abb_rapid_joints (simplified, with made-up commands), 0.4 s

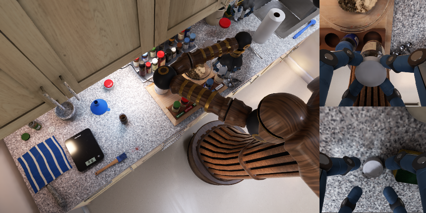R joints 54 82 -112 63 92 -67 55, 760 -545 61, 0 0 -100, 71 -70 0, 64, tips 0 -42 179, 42 0 178, 0 42 179, -42 0 178. L joints 25 76 -95 130 76 -95 -120, 429 -24 220, -1 0 -100, 71 -70 -1, 47, tips 0 31 177, 36 -1 179, 1 -36 177, -30 -1 176. Torso joints 522. Base. Camera 167 689 1333, 25 -22 -94, -59 -81 3
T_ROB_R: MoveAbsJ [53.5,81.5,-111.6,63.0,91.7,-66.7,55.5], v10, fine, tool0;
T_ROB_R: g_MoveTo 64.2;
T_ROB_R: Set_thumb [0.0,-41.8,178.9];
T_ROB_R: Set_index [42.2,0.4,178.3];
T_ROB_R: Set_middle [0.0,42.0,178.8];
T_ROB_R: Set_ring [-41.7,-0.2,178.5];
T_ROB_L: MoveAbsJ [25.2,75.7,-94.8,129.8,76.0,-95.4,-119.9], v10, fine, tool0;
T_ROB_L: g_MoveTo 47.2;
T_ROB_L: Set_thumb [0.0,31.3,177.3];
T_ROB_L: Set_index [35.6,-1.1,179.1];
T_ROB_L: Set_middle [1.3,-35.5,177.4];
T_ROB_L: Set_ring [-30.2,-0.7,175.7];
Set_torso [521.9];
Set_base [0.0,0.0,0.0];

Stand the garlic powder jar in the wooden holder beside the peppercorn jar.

T_ROB_R: MoveAbsJ [53.6,81.5,-111.6,63.1,91.7,-66.6,55.6], v10, fine, tool0;
T_ROB_R: g_MoveTo 64.7;
T_ROB_R: Set_thumb [0.0,-42.0,178.9];
T_ROB_R: Set_index [42.6,0.4,178.4];
T_ROB_R: Set_middle [0.0,42.4,178.6];
T_ROB_R: Set_ring [-42.0,-0.2,178.6];
T_ROB_L: MoveAbsJ [24.2,75.7,-96.1,129.0,74.4,-95.7,-119.5], v30, fine, tool0;
T_ROB_L: g_MoveTo 32.1;
T_ROB_L: Set_thumb [-1.0,4.8,162.9];
T_ROB_L: Set_index [-7.4,-2.1,152.1];
T_ROB_L: Set_middle [-0.3,5.5,152.4];
T_ROB_L: Set_ring [10.8,-0.7,147.7];
Set_base [0.0,0.1,0.0];
